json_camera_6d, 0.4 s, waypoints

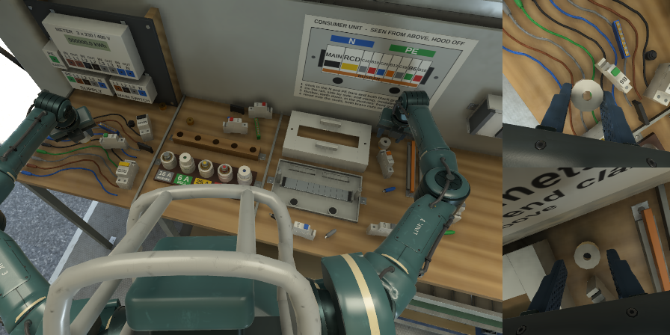R 446 -102 1073, 8 34 94, 93 32 -20, 49. L -498 -95 977, -16 22 96, 86 -44 25, 35. Base. Camera 943, -1 -51 -86
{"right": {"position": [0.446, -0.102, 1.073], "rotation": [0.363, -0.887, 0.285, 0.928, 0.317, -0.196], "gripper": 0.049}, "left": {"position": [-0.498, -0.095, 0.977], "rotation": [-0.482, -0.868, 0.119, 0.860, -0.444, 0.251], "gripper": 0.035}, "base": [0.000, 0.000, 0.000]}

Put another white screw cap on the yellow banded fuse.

{"right": {"position": [0.447, -0.084, 1.101], "rotation": [0.364, -0.887, 0.285, 0.928, 0.318, -0.197], "gripper": 0.049}, "left": {"position": [-0.498, -0.095, 0.976], "rotation": [-0.482, -0.868, 0.119, 0.861, -0.443, 0.250], "gripper": 0.000}, "base": [0.000, 0.000, 0.000]}
